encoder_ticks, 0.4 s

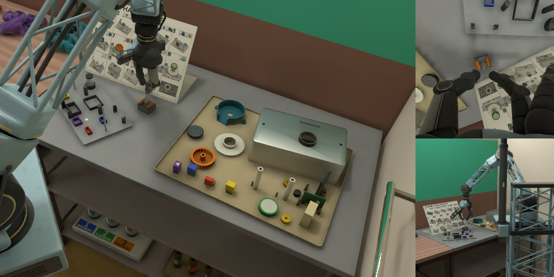R joints -16 41 34 104 -28 42 -34, 553 449 969, -2 6 -100, -15 99 6, 18, tips 0 -22 176, 30 125 157, 0 19 178, -30 124 157. Torso joints 552. Base. Camera 196 -561 1823, 37 59 -72, 89 -44 9
1871,2515,2440,3229,1725,2529,1657,18,0,-22,176,30,125,157,0,19,178,-30,124,157,552,0,0,2048

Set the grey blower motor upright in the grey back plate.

1866,2524,2431,3231,1713,2515,1658,17,0,-22,176,30,124,157,0,19,178,-30,125,157,552,0,0,2048
